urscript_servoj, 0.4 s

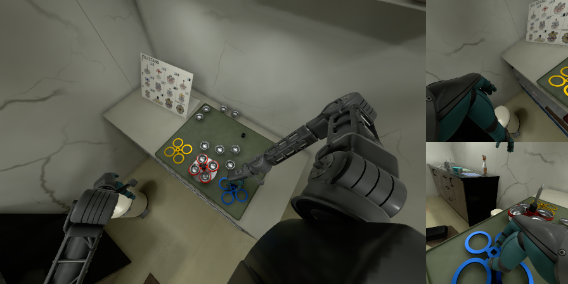R joints 2 78 -72 119 -27 -3 98, 202 -213 873, -23 38 -90, 86 51 0, 13, tips 16 24 124, 16 59 126, 7 45 62, -10 43 56. L joints 49 37 -61 115 28 -87 63, 526 102 1107, 0 0 -100, -100 0 0, 96, tips 15 12 123, 21 -106 124, 4 -106 125, -13 -107 122. Torso joints 529. Base. Camera 201 -48 1673, 29 -35 -89, -76 -65 0
servoj([0.0357, 1.3533, -1.2496, 2.0785, -0.4734, -0.0573, 1.7035]) # right
rq_move(220) # right
set_thumb([0.016, 0.024, 0.124]) # right
set_index([0.016, 0.059, 0.126]) # right
set_middle([0.007, 0.045, 0.062]) # right
set_ring([-0.010, 0.043, 0.056]) # right
servoj([0.8523, 0.6428, -1.0648, 2.0045, 0.4827, -1.5251, 1.0931]) # left
rq_move(0) # left
set_thumb([0.015, 0.012, 0.123]) # left
set_index([0.021, -0.106, 0.124]) # left
set_middle([0.004, -0.106, 0.125]) # left
set_ring([-0.013, -0.107, 0.122]) # left
set_torso([0.529])
set_base([0.000, 0.000, 0.0000])

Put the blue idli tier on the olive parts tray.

servoj([0.0085, 1.3335, -1.2258, 2.0557, -0.4830, -0.0525, 1.6993]) # right
rq_move(216) # right
set_thumb([0.016, 0.022, 0.124]) # right
set_index([0.016, 0.062, 0.126]) # right
set_ring([-0.010, 0.042, 0.056]) # right
set_base([0.000, 0.000, 0.0001])
